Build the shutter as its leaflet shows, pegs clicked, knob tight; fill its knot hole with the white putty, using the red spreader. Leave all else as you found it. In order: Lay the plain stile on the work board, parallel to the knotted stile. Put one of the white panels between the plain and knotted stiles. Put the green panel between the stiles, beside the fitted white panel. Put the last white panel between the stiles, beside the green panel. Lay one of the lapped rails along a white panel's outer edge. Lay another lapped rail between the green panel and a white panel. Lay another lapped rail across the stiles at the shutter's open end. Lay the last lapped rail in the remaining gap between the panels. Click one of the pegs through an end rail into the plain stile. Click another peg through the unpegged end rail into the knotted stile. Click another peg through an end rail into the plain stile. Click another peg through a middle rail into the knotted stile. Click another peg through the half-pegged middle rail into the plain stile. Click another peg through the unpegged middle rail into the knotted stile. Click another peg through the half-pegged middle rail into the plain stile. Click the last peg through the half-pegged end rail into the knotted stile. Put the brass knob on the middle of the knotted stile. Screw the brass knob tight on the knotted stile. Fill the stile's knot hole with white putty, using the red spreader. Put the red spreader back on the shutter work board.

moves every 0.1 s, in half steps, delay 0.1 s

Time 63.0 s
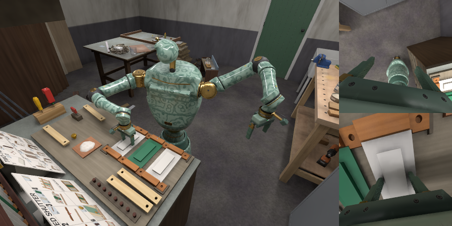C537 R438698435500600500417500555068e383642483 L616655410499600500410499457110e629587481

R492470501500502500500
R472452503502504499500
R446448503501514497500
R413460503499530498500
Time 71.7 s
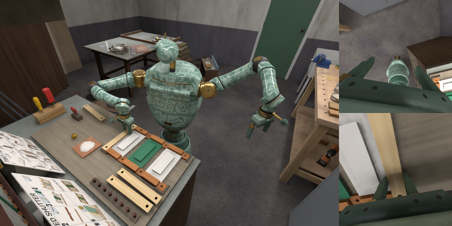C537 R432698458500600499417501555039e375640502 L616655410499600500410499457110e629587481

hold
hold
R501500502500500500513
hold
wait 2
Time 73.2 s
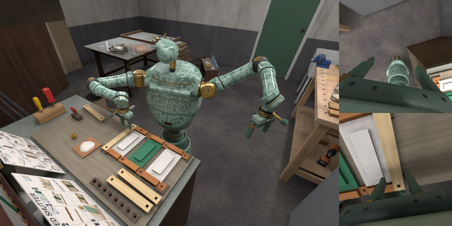C537 R432687458501600500417500555052e375633502 L616655410499600500410499457110e629587481

hold
hold
B501503500
B504512500
B507524500
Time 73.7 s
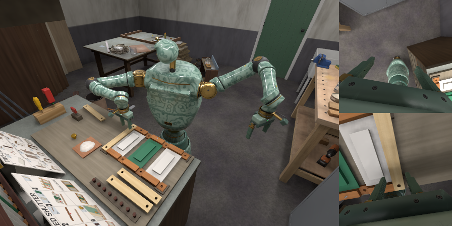C537 R433686458501600500417500555052e375632501 L617655410499600500410499457110e629587481

B511537500
B515547500
B517553500
B517557499
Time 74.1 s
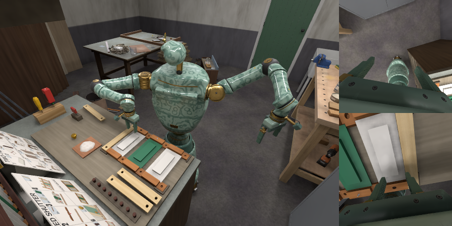C537 R448686446501600500417501555052e393633488 L632655399499600500410499457110e647587467

B516555499
B516551500
B514543500
B510533500
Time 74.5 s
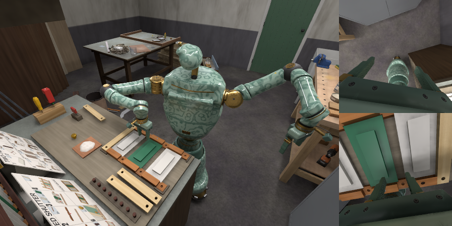C537 R468686432500600500417500555052e411632474 L652655384499600500410499457110e666587453

B506520500
L497496505500500500500
hold
hold
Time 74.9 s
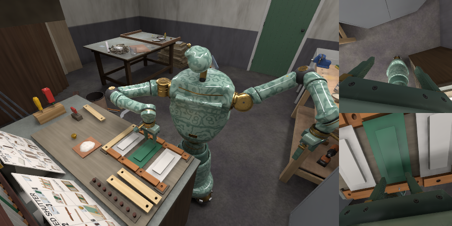C537 R474686427500600500417500555052e416632471 L658655379499600500410499457110e670587450

R500500500
hold
hold
hold
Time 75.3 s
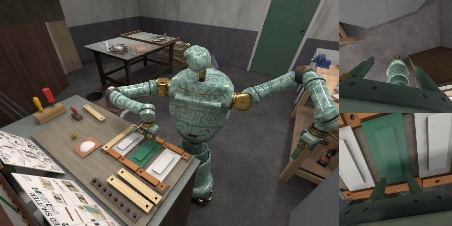C537 R473686427500600500417500555052e416633471 L658655379499600500410499457110e670587450

R488500508
R475498519500502500500
R452498534502510499500
R430498550501518497500
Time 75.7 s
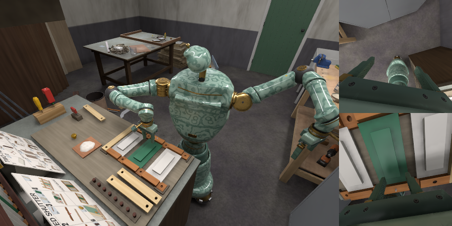C537 R469686430501600500418500557052e414632480 L658655379499600500410499457110e670587450

R413498562503530497500
R404498569505542496500
R403498569506548494500
R401496570506552494500
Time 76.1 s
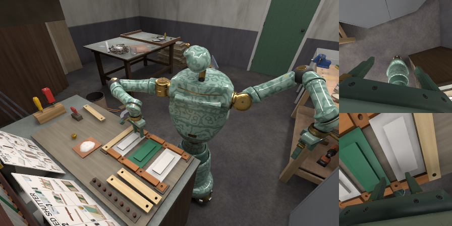C537 R452686442503600502432501573052e413631503 L657655379499600500410499457110e670587450

R399496571506552494500
R401498570504552494500
R402498567504552492500e539496582
R398498569504552492500e537500568
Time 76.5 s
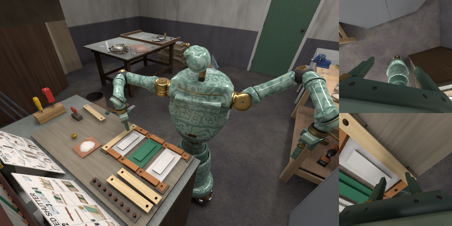C537 R431685458510599503464501593052e421628528 L657655379499600500410499457110e670587450

R400498568502550493500e533498550
R402498567502550493500e527494538
R399498566502552493500e519496525
R399496564500552494500e508500512
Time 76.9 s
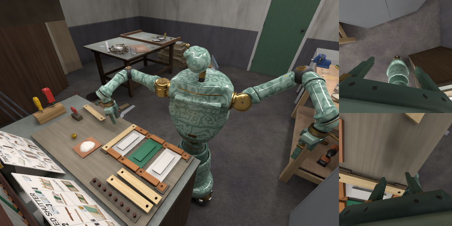C537 R409685473517599499503501600052e429628540 L657655379499600500410499457110e670587450

R399498566498550494500e504498505
R399500564498550494500e496498495
R396500563498550494500e486500482
R398502562498546494500e481506473
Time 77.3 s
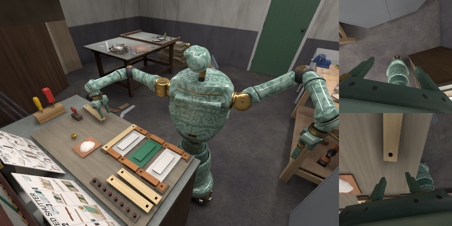C537 R384684490521597489545500589052e429628540 L657655379499600500410499457110e670587450

R408508559499534498500
R422512551500520500500
R445516532500510500500
R468516517
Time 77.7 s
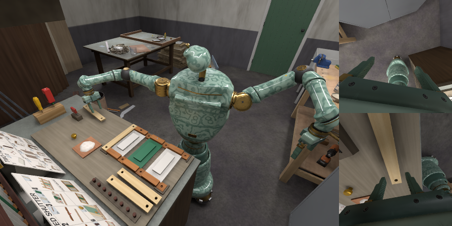C537 R366686503521596483564500576052e423629532 L657655379499600500410499457110e670587450

R487510504
hold
R499500498
hold
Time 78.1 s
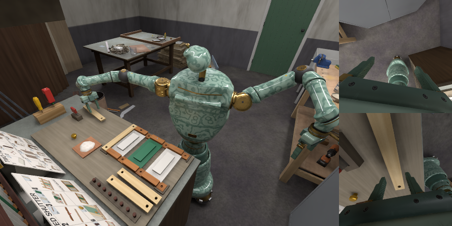C537 R363688504521596483565500576052e422629530 L657655379499600500410499457110e670587450

R500502500
R500508500501500502500
R500518500
R500530500501500502500
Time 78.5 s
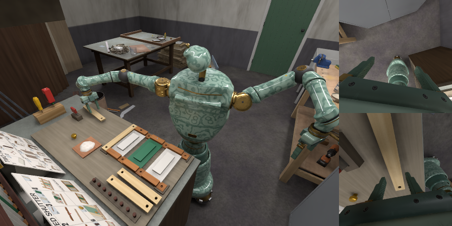C537 R363689504520597483565500576052e422629530 L657655379499600500410499457110e670587450

R500538500
R500532500
R500520500
R500510500
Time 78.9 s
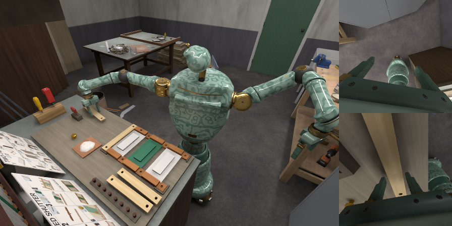C537 R363696504519597483564500576052e422630529 L657655379499600500410499457110e670587450

hold
hold
R501498502500500500478
hold
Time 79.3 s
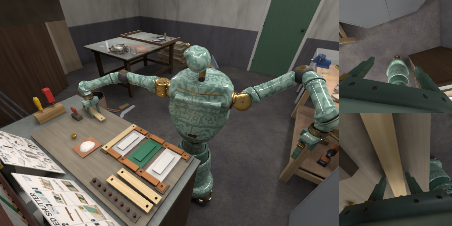C537 R363698504519597483565500576052e422631529 L657655379499600500410499457110e670587450

hold
hold
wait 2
R500484500
R503468497
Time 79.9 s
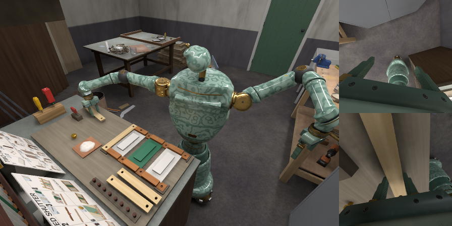C537 R363698504519597483565500576039e422631529 L657655379499600500410499457110e670587450

R519454488500496500500
R538446473500490500500e519492532
R565454454502476499500e522494535
R590468435500460500500e524494536
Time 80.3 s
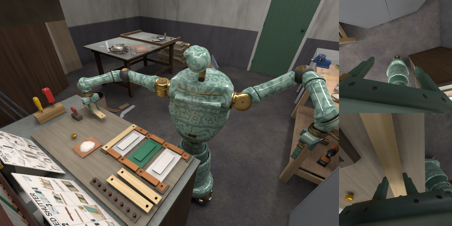C537 R367688501519597484562501578039e424629534 L657655379499600500410499457110e670587450

R603480427500448500500e516496524
R603488429500444500500e507498510
R604492426500442500500e496498495
R604494424500440500500e492500488
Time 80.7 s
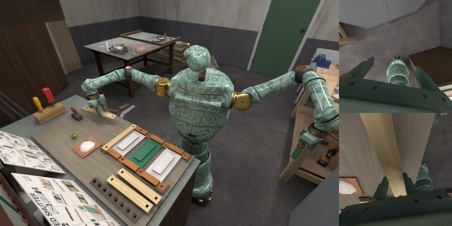C537 R387683486522597493531500595039e428628539 L657655379499600500410499457110e670587450

R604494424500440500500e484500476
R606494424499440498500e475504462
R604494424499440498500e469508449
R601494428500440500500
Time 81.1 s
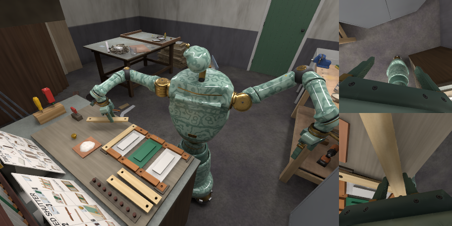C537 R410682469522598503486500599039e425628535 L657655379499600500410499457110e670587450

R602494425500440500500
R602494425500440500500
R604496424500440500500
R602498425498444501500
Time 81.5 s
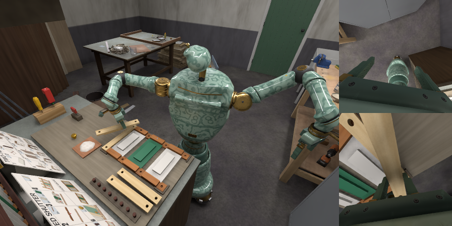C537 R431681453517598513444499583039e417629518 L657655379499600500410499457110e670586450

R596502427497454499500
R590510433499466498500
R564528452500480500500
R535542472
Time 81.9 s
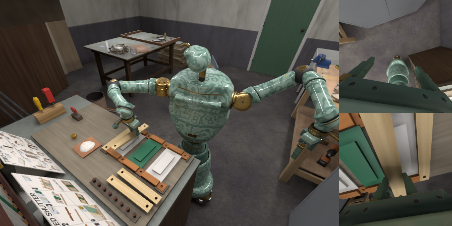C537 R454683435511598518417499556039e413634487 L657655379499600500410499457110e670586450

R515542489
R506536498
R503518501
R500504500
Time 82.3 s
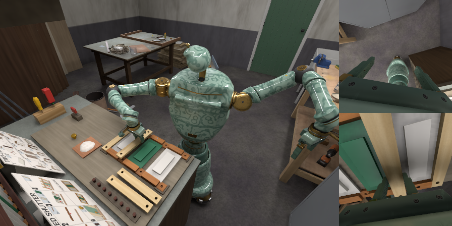C537 R457691433511598518417499556039e413637485 L657655379499600500410499457110e670586450

hold
hold
hold
R500502500497500499500
R500506500
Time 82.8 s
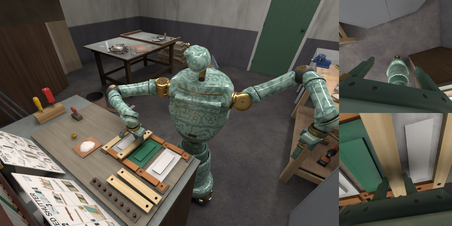C537 R457692433511598518417499556039e413637485 L657655379499600500410499457110e670586450

R501508502497500499500
R500510500497500499500
R501510502
R501508504
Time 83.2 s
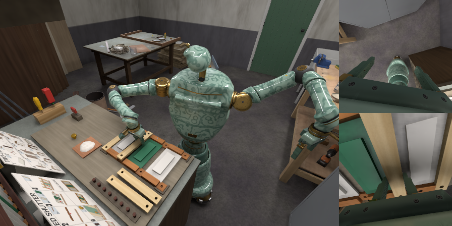C537 R457695433512598516417501556039e413638486 L657655379499600500410499457110e670586450

R501508502500500500500
R501508502502500499500
R501508502503500497500
R500508500505500496500
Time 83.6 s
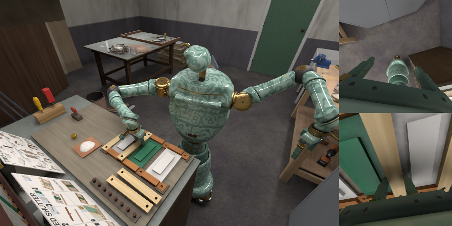C537 R457696433513598517417501556039e413638486 L657655379499600500410499457110e670586450

R500508500506500498500
R499508498504500499500
hold
hold
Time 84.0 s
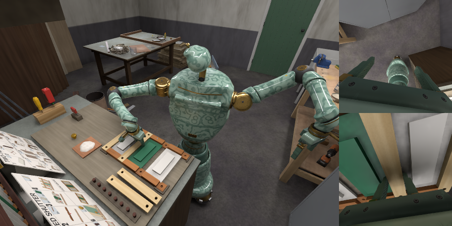C537 R457698433515597521417501555039e414639485 L657655379499600500410499457110e670586450

hold
R500500500
hold
hold
hold
R500498500
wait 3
R501500502500500500513
hold
hold
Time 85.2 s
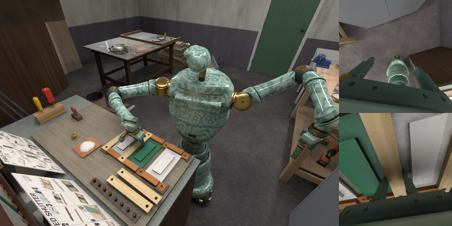C537 R457698433515597520417501555041e414639485 L657655379499600500410499457110e670586450

hold
hold
R500492500
R500480500
R500464487498492501500
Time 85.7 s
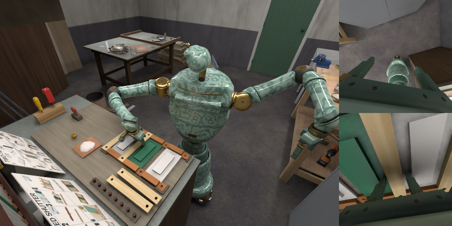C537 R457697433515597520417501556052e414639485 L657655379499600500410499457110e670586450

R499446465496482501500
R498450442495466504500
R499468427493448504497
R499482418490436503500
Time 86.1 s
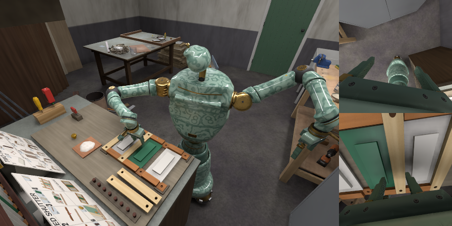C537 R457688426511597520410501543052e414636477 L657655379499600500410499457110e670586450

R498488416489434504500
R500492416488434502500
R501496413487434500500
R501498413487436498497
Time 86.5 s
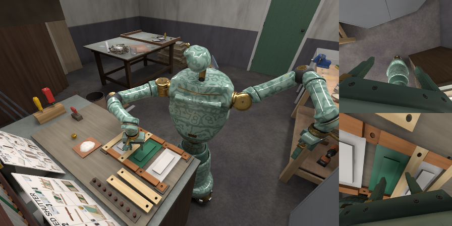C537 R457684407501599516400501495049e420637461 L657655379499600500410499457110e670586450

R500498416487436498500e536536448
R502500415489434497500e541542451
R502502415488434495500
R502504415490440495500
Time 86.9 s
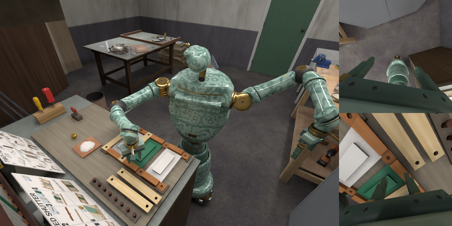C537 R457684388498600507415501447046e428644448 L657655379499600500410499457110e670586450

R503510417491448497500
R504514434492464496500
R502518461496482499500
R500514481
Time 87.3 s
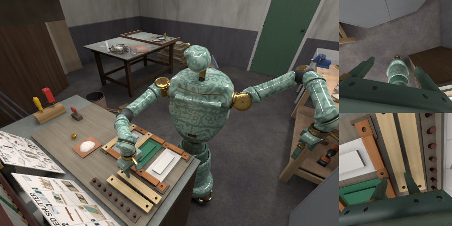C537 R457686371501600501441501419046e439650438 L657655379499600500410499457110e670586450

R498508494498500501500
hold
hold
hold
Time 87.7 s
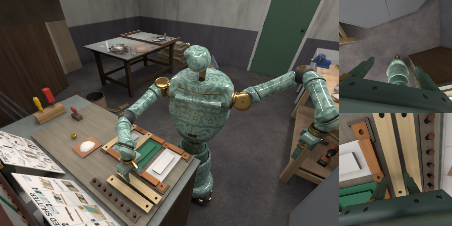C537 R457688368500600500443500418046e441652436 L657655379499600500410499457110e670586450

R500504500
R500510500
R500522500
R500530500502502499500
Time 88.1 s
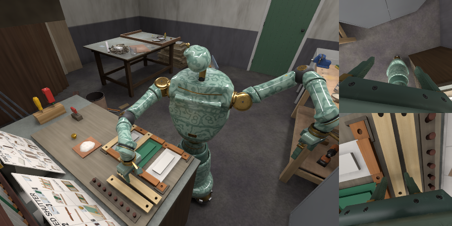C537 R457690368500600500443500418046e441652437 L657655379499600500410499457110e670586450

R498534501e511526503
R500532500
R501524502
R501514502
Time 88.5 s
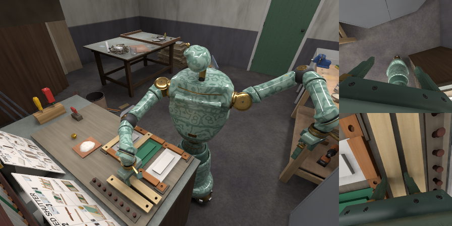C537 R457697368501600501443501418046e443657437 L657655379499600500410499457110e670586450

R500506500
R500502500
hold
hold
R500498500500500500484
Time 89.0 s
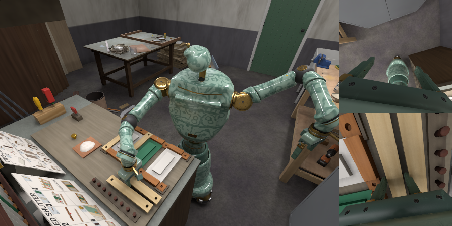C537 R457699368501600501442501418046e444659437 L657655379499600500410499457110e670586450

hold
hold
hold
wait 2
R501484502
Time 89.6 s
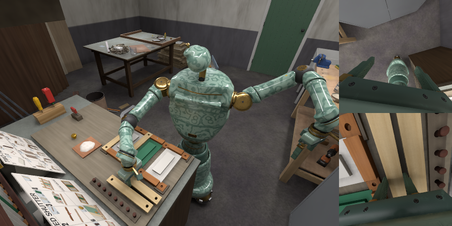C537 R457699368501600501442501418039e444658437 L657655379499600500410499457110e670586450

R503468503
R516454510499508498500
R535446518499520498500
R557458526497540499500
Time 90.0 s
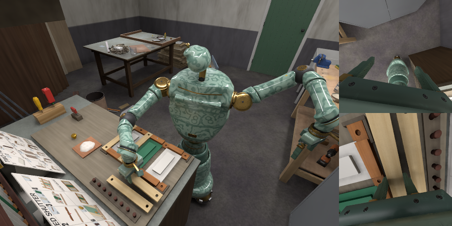C537 R460691369501600500439501421039e442655437 L657655379499600500410499457110e670586450

R574476533499558498500
R579486536499566498500
R581492537499568496500e497482497
R579496536499566496500e502486493
